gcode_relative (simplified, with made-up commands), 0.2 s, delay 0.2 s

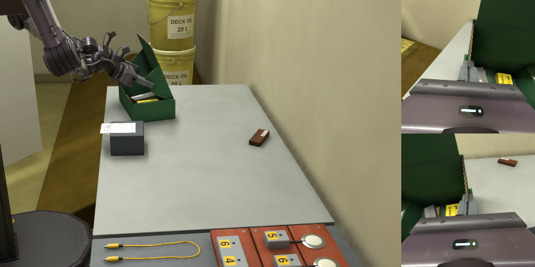R 492 -105 146, 88 -6 -47, -9 -100 -4, 2. L 491 115 144, 88 6 -47, 8 -100 4, 2. Base. Camera 17 -1797 776, 34 84 -43, 93 -36 3

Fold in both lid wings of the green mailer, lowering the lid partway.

T1 G91 G1 X-6.4 Y-3.2 Z-12.1 A-1.8 B-6.8 C2.4 S4.0
T2 G91 G1 X-6.4 Y3.4 Z-13.1 A1.7 B-7.1 C-2.7 S4.0
